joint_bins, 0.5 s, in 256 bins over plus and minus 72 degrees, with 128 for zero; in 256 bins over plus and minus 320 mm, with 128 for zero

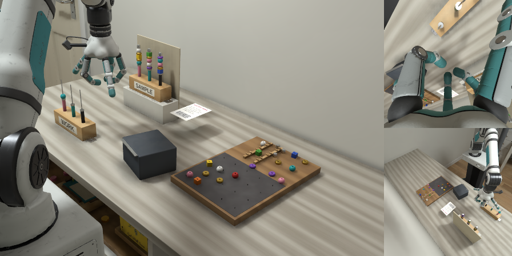R joints -43 37 75 0 67 47, 529 432 168, 0 0 -100, 100 -8 0, 21, tips 0 -19 132, 112 -36 130, 11 15 132, -11 15 133, -113 -37 129. Torso joints 615. Base. Camera -111 -565 622, 64 62 -46, 71 -70 3

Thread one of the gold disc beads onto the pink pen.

150 121 144 128 119 112 35 128 128 128 128 128 128 128 128 128 128 128 128 128 128 128 128 128 128 128
